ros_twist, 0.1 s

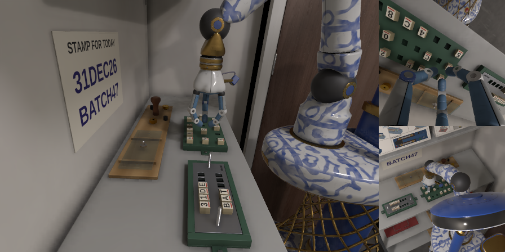R 431 52 77, 1 1 -100, -1 100 1, 19, tips 0 -18 145, 15 9 145, -15 9 145. Base. Camera 492 611 307, -3 -91 -40, -100 0 5

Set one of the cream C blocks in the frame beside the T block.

twist: {linear: {x: -0.004, y: -0.096, z: -0.070}, angular: {x: 0.00, y: 0.00, z: 0.00}}
gripper: {position: 0.024}
thumb: {thumb_x: 0.000, thumb_y: 0.000, thumb_z: 0.000}
index: {index_x: 0.000, index_y: 0.000, index_z: 0.000}
middle: {middle_x: 0.000, middle_y: 0.000, middle_z: 0.000}
cmd_vel: {linear: {x: 0.000, y: 0.000}, angular: {z: 0.00}}
